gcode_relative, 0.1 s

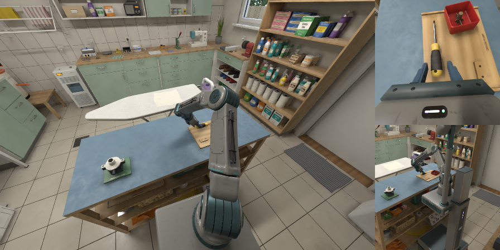R 629 -165 52, 3 -63 -77, -100 -6 1, 49. Base. Head -18 44. Camera 2 125 708, 68 -22 -70, -30 -95 0

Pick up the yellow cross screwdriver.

G91 G1 X1.2 Y-2.7 Z-7.6
